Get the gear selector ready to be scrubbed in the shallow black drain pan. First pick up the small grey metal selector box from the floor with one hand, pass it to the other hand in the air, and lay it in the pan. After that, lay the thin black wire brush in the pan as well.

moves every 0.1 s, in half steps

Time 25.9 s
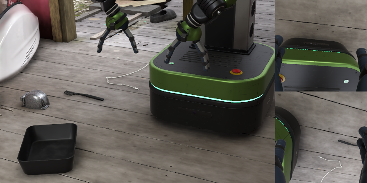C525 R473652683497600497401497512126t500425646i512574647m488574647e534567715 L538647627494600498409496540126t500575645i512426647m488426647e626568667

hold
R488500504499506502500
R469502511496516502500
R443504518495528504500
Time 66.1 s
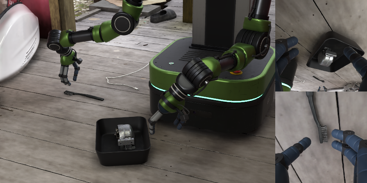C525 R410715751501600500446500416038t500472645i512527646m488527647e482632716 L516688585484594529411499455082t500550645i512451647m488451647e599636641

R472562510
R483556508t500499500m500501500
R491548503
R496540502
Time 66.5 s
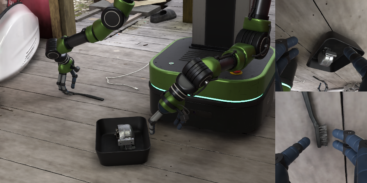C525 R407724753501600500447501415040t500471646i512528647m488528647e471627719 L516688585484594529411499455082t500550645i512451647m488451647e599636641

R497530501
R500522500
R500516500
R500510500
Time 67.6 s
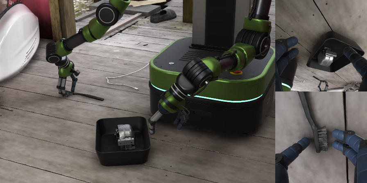C525 R407729753501600500447500415039t500471645i512527646m488528646e465624720 L517689585484594529411499455082t500550645i512451647m488451647e599636641

hold
Rt500505500i500496500m500496500
Ri500496500m500496500
Rt500505500
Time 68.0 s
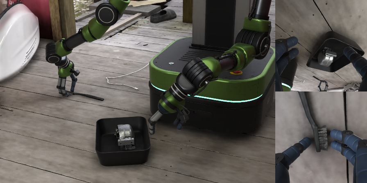C525 R407729753501600501447501415033t500474645i512524646m488524646e465623721 L516688585484594529411499455082t500550645i512451647m488451647e598636641

Rt500505500i500496500m500496500
Ri500496500m500496500
Rt500505500
Rt500501500i500496501m500496501
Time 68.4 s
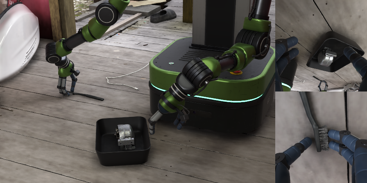C525 R407729753501600501447501415029t500475646i512520646m488520646e465623721 L516688585484594529411499455082t500550645i512451647m488451647e598636641

Ri500496501m500496501
R504508498i500496500m500496500
R506508499499500502500i500495500m500495500
Ri500495500m500495500
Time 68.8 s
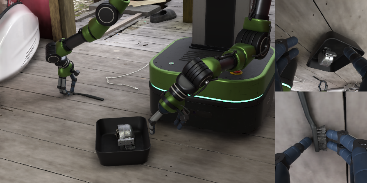C525 R407729753500600501447501415026t500474646i512517647m488517647e465624720 L517688585484594529411499455082t500550645i512451647m488451647e599636641

Rt500501500i500495500m500495500
Ri500495500m500495500
Ri500495500m500499500
Ri500494500
Rt500506499i500496499m500496499
Rt500515495i500490496m500489496
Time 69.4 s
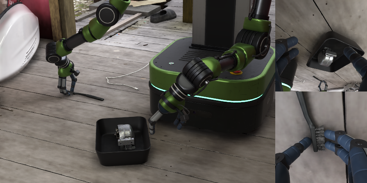C525 R406729753500600500447500415023t500474646i512514647m488513647e466624720 L517688585484594529411499455082t500550645i512451647m488451647e599636641

Rt500523491i500484493m500483493
Rt500524490i500483492m500482492
R504500500t500523491
R503486499i500483493
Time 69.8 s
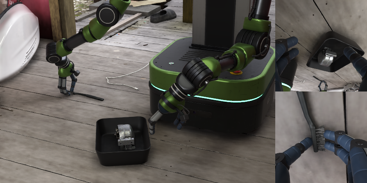C525 R407729753500600500447500415019t500476644i512513646m488512646e466624720 L516688585484594529411499455082t500550645i512451647m488451647e599636641

R503470499501498498500
R500454500501496498500
R500440500500492500500
R500426500500486500500
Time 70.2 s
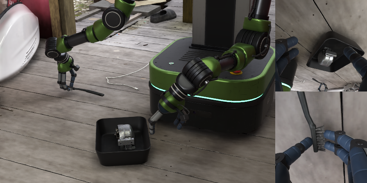C525 R407721753500600501450501414019t500476644i512513646m488512646e472628719 L516688585484594529411499455082t500550645i512451647m488451647e599636641

R504408493500476500500
R509392482500468500500
R523394457498462499500
R535410427498458499500
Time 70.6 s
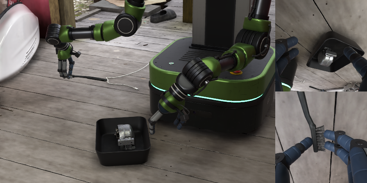C525 R409704748500600500467500406019t500476644i512513646m488512646e484634715 L517688585484594529411499455082t500550645i512451647m488451647e599636641

R547434404498456499500
R555458388500452500500
R559476383500450500500
R561488380500448500500
